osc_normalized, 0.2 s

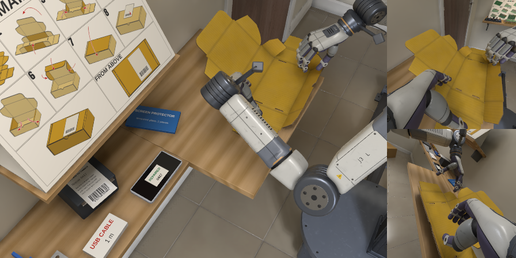R 363 -30 912, 13 17 -98, 67 71 22, 34, tips 15 22 124, 21 72 125, 4 71 125, -12 72 122, -27 74 109. L 461 170 907, -47 -36 -81, -69 72 8, 96, tips 15 12 123, 21 -104 125, 4 -107 125, -13 -107 122, -28 -104 102. Base. Camera 177 942 1809, 32 -52 -79, -85 -52 0

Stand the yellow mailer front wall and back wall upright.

[-0.103, 0.129, -0.039, -0.065, 0.058, -0.189, 0.29, 0.000, 0.000, 0.000, 0.000, 0.000, 0.000, 0.000, 0.000, 0.000, 0.000, 0.000, 0.000, 0.000, 0.000, 0.000, 0.030, 0.014, 0.000, -0.024, 0.148, 0.171, -1.00, 0.000, 0.000, 0.000, 0.000, 0.000, 0.000, 0.000, 0.000, 0.000, 0.000, 0.000, 0.000, 0.000, 0.000, 0.000, 0.000, 0.000, 0.000]
